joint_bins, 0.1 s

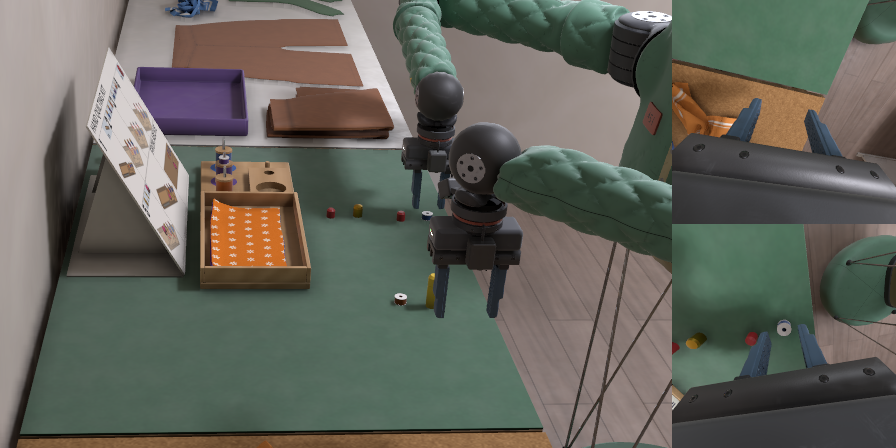R joints 89 60 -99 141 81 -84 -2, 492 -208 37, 0 0 -100, -99 11 0, 37. L joints 100 73 -93 117 -84 94 -52, 649 430 181, 0 0 -100, -99 11 0, 59. Torso joints 569. Camera 1134 1622 891, -22 -88 -43, -97 22 6

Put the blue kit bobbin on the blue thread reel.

127 129 128 128 126 129 130 86 128 128 128 128 128 128 128 137 127
